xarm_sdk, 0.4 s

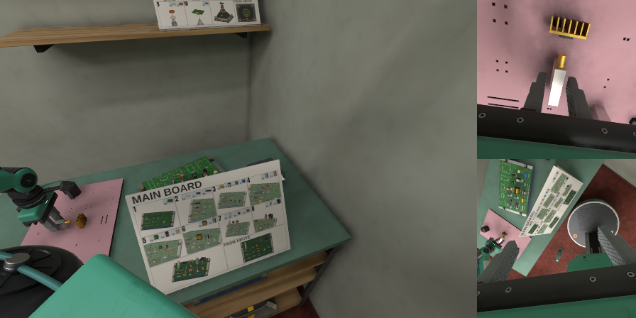R 459 76 1499, 8 18 -98, -4 -98 -19, 110. L 203 765 823, -1 0 -100, -73 -68 1, 28. Base. Camera 129 42 1443, 68 35 -65, 45 -89 0
right.set_servo_cartesian([459.2, 75.9, 1498.7, -169.3, -4.1, -2.9])
right.set_gripper_position(850)
left.set_servo_cartesian([202.9, 765.3, 823.3, 179.7, 0.2, -47.0])
left.set_gripper_position(216)
base.move(0.0, 0.0, 0.0)

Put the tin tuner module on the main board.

right.set_servo_cartesian([459.4, 75.8, 1498.7, -169.2, -4.1, -2.9])
left.set_servo_cartesian([203.2, 764.6, 822.6, 179.7, 0.3, -47.0])
left.set_gripper_position(46)
